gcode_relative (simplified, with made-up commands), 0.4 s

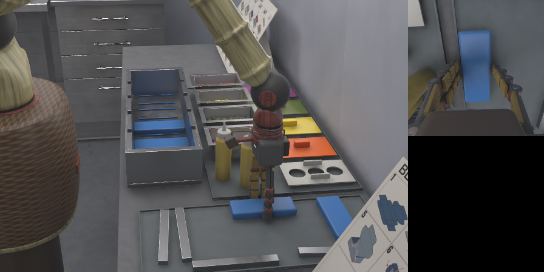R 650 -213 31, 1 0 -100, 5 -100 0, 66. Base. Camera 424 -1225 749, 8 88 -47, 100 -8 1

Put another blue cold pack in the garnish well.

G91 G1 X0.1 Y0.4 Z0.1 A-0.2 B0.1 C0.0 S50.5
